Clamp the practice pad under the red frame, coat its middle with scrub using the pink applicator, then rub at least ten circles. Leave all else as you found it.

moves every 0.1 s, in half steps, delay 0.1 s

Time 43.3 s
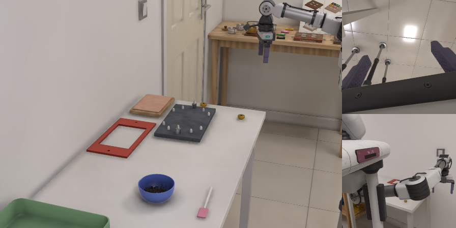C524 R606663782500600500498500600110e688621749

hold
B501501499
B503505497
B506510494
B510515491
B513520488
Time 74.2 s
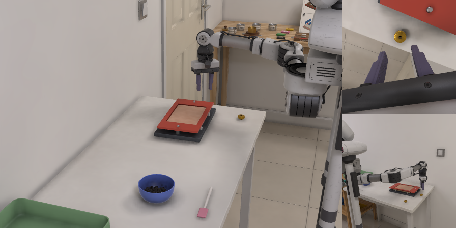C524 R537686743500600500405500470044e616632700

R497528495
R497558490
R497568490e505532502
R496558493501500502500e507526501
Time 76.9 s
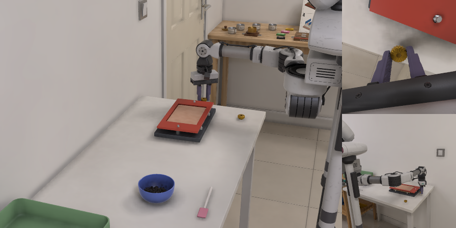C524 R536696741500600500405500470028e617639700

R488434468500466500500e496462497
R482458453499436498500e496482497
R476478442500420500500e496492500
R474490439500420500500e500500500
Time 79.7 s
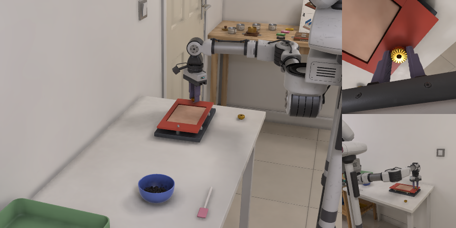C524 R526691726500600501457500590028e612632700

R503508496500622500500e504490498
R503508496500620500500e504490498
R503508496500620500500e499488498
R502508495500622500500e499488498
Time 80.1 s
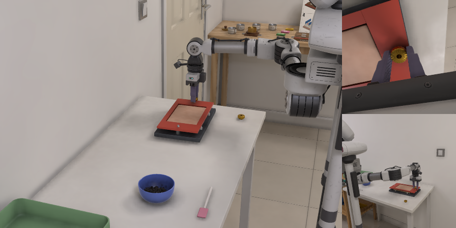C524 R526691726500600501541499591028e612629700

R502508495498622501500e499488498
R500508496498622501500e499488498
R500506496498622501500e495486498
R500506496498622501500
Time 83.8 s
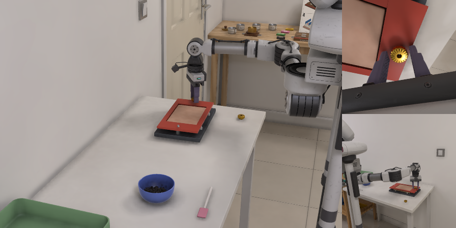C524 R526692726500600500466500594038e613632700

R500498500500380500500e498506501
R500500500500380500500
R500500500500380500500e496506502
R500502500500380500500
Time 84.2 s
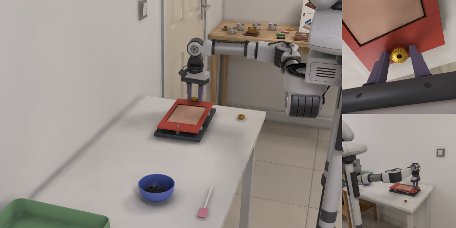C524 R526692726500600500406500535038e613634700

R500500500500380500500e498504501
R500500500500380500500
R500498500500380500500e498506501
R500500500500388500462
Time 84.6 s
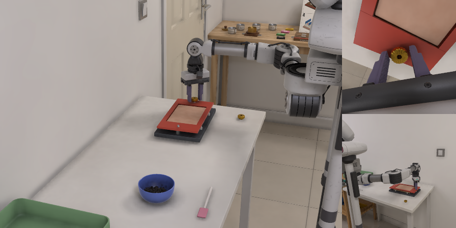C524 R526692726500600500413500451038e613635701

R500500500500428500500
R500502500500472500500
R500500500
R500500500500500500500
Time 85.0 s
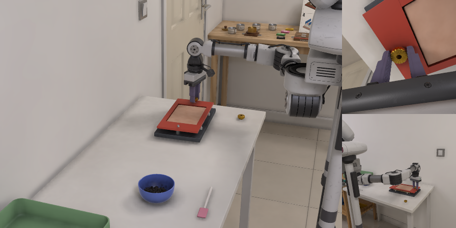C524 R526692726500600500450500413029e613637701

hold
R500500500500508500500
R500500500500548500500e502492499
R500500500500592500500
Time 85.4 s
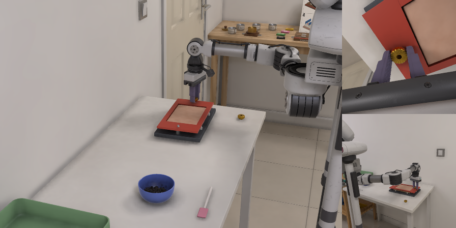C524 R526692726500600500445500416028e613637701

R500500500500616500500e497486499
R500500500500620500500
R500500500502620499500
R500500500500620500500e502492499
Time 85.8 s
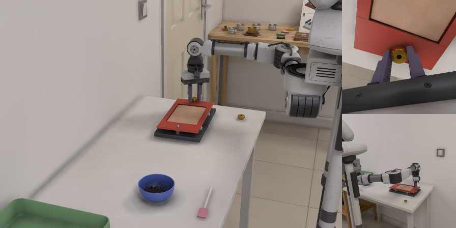C524 R526692725500600500402500483028e613635700

R500500500500620500500
R502500499500620500500e497486499
R502500499502620499500
R503500501502620499500e497488499
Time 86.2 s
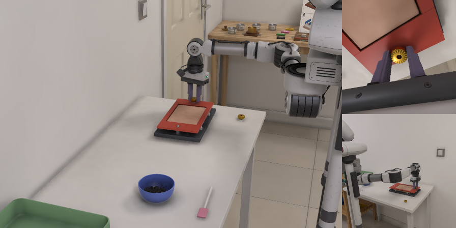C524 R526692726500600500423500564028e613633700

R502500499500622500500
R502500499500622500500e504490498
R502500499500620500500
R502500499500620500500e501482497
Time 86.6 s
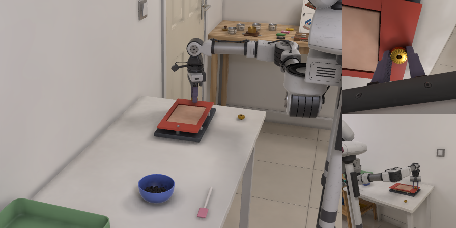C524 R526692726500600500499500600028e612631700

R502500499500620500500
R502500499500620500500e501484497
R502500499500620500500
R502500499500620500500e496482497
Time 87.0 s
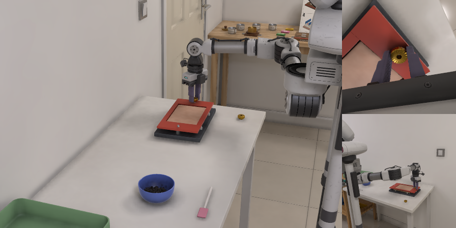C524 R526692726500600500576500565028e612629700

R501500497500620500500
R501500497500620500500
R501500497500620500500e498482496
R501500497500620500500
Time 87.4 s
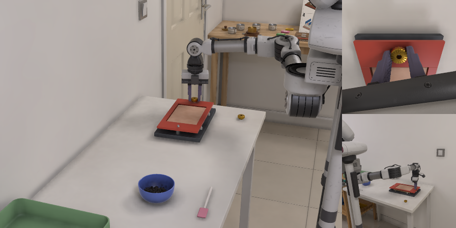C524 R526692726500600500599500484028e612626699

R501500497500620500500e495478496
R499500498500620500500
R499500498500622500500e494476494
R499500498500614500500
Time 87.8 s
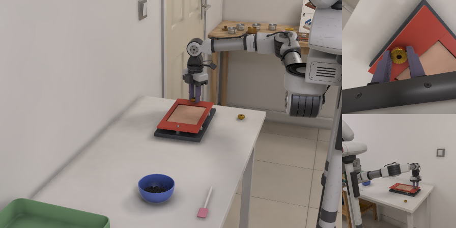C524 R526692726500600500552500414028e611622698

R499500498500572500500
R499500498500528500500
hold
hold
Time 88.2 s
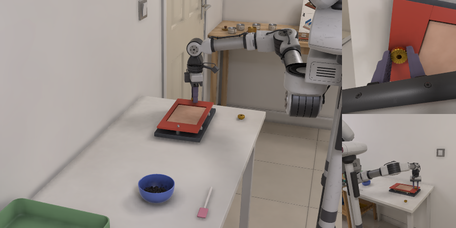C524 R526692726500600500510500401028e611619698

R499500498500498500510
hold
hold
hold
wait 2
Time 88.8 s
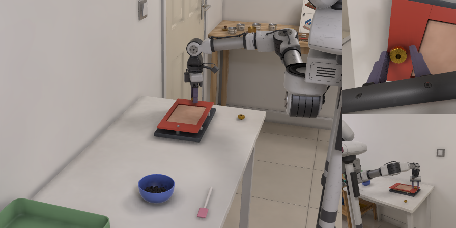C524 R526692725500600500511500401038e611619698

R501500502500492500500
R501500502500452500500
R500500500500408500500e504512503
R500500500500384500500
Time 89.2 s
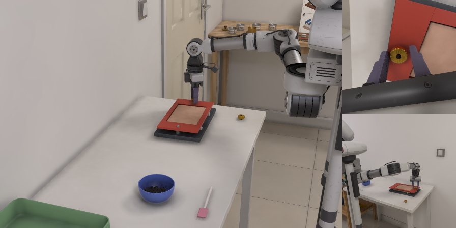C524 R526692726500600500524500403038e611620698

R500498500500380500500e506516503
R500500500500380500500
R500500500500380500500e502514504
R500502500500380500500
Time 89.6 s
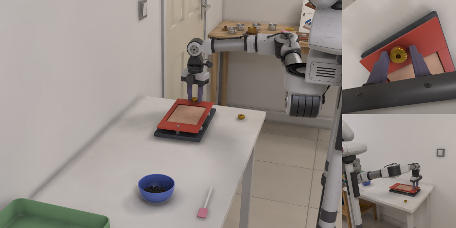C524 R526692725500600500589500454038e612624699

R500500500499380498500e499514503
R500500500499380498500
R500500500500380500500e499512503
R500502500500378500500
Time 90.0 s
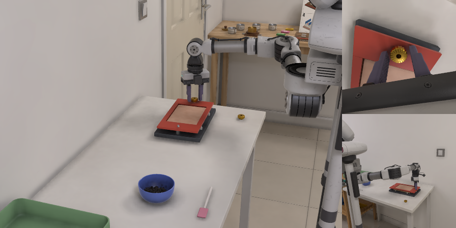C524 R526692726500600500592500538038e612627699

R500500500500378500500e501512502
R500500500499380498500
R500500500499380498500e503510501
R500500500500380500500
